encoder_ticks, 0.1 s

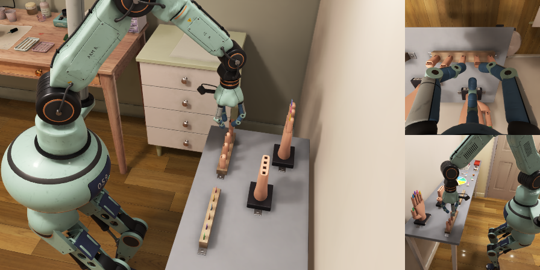R joints -30 26 102 -6 44 -29, 414 243 120, 0 0 -100, 47 88 0, 28, tips 0 -23 147, 19 11 146, -19 11 146. Torso joints 257. Base. Camera 588 -789 938, -19 74 -64, 97 25 1
1711,2339,3213,1979,2554,1723,28,0,-23,147,19,11,146,-19,11,146,257,0,0,2048

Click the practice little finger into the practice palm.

1703,2371,3193,1976,2537,1732,28,0,-22,146,20,12,147,-20,12,147,257,0,0,2048
